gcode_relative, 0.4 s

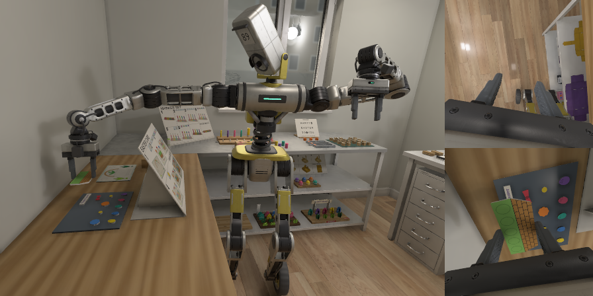R 313 -720 123, 11 2 -99, -20 98 0, 57. L 347 268 383, 34 -6 -94, -17 -99 0, 60. Base. Camera 1141 -224 495, -96 2 -29, 1 100 4

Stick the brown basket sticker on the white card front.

T1 G91 G1 X0.9 Y0.4 Z-0.2 A-0.2 B0.3 C0.0 S52.3
M100 (base) 0.1 0.0 -8.1
